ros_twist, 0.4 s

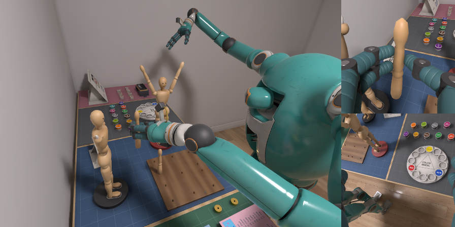R 442 -500 419, 43 61 -67, 61 -74 -28, 126, tips 0 -75 146, 12 74 147, -12 74 147. L 605 140 260, 69 -66 -30, -71 -69 -14, 11, tips 0 15 146, 12 -12 146, -12 -13 147. Base. Camera 533 623 584, -5 -87 -49, -100 4 4

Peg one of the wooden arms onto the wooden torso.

right_twist: {linear: {x: 0.000, y: 0.000, z: 0.000}, angular: {x: 0.00, y: 0.00, z: 0.00}}
right_gripper: {position: 0.126}
right_thumb: {thumb_x: 0.000, thumb_y: 0.000, thumb_z: 0.000}
right_index: {index_x: 0.000, index_y: 0.000, index_z: 0.000}
right_middle: {middle_x: 0.000, middle_y: 0.000, middle_z: 0.000}
left_twist: {linear: {x: 0.122, y: -0.041, z: 0.179}, angular: {x: 0.28, y: 0.07, z: -0.14}}
left_gripper: {position: 0.007}
left_thumb: {thumb_x: 0.000, thumb_y: 0.000, thumb_z: 0.000}
left_index: {index_x: 0.000, index_y: 0.000, index_z: 0.000}
left_middle: {middle_x: 0.000, middle_y: 0.000, middle_z: 0.000}
cmd_vel: {linear: {x: 0.000, y: 0.000}, angular: {z: 0.000}}
